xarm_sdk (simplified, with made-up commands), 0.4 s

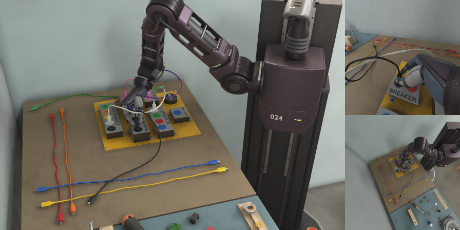R 183 -463 63, 52 37 -77, 50 -87 -8, 1, tips 13 30 105, 14 48 105, 6 38 52, -8 36 46, -18 35 43. Base. Camera 1254 -65 829, -81 -21 -55, -24 97 -1
arm.set_servo_cartesian([183.0, -462.7, 62.6, -174.2, -39.2, 26.1])
arm.set_gripper_position(8)
arm.move_thumb(12.6, 29.6, 104.5)
arm.move_index(14.2, 47.9, 105.3)
arm.move_middle(5.7, 37.9, 52.3)
arm.move_ring(-8.2, 36.5, 46.5)
arm.move_little(-18.3, 34.9, 42.7)
base.move(0.0, 0.0, 0.0)

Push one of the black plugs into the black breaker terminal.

arm.set_servo_cartesian([181.6, -461.4, 74.8, -174.3, -39.2, 26.2])
arm.set_gripper_position(0)
arm.move_thumb(12.6, 38.0, 101.6)
arm.move_index(14.4, 41.2, 103.1)
arm.move_middle(5.7, 37.7, 53.0)
arm.move_ring(-8.2, 36.4, 47.5)
arm.move_little(-17.9, 34.5, 43.2)
base.move(0.1, 0.1, 0.0)
